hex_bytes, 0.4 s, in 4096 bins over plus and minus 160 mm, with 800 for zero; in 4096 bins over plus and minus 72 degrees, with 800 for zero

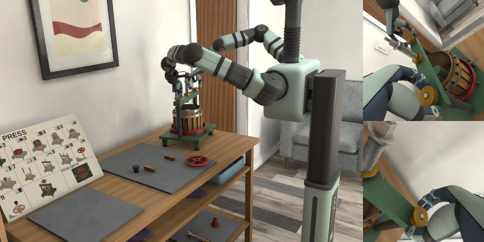R 57 371 1798, 2 100 -1, -87 2 48, 40, tips 13 14 104, 20 66 105, 5 67 105, -9 36 48. L -33 372 1584, 1 100 -1, -22 -1 -98, 40, tips 12 -13 104, 20 -65 105, 5 -67 105, -9 -35 48. Base. Camera 643, -1 30 95, 100 5 0

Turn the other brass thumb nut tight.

7FA80B8038047FB2CC7937FD80C8008007F07FE8097FD8008017F28417EA7DB80980E7FF2CD79B8027E280080080380D800810802801812838800800800
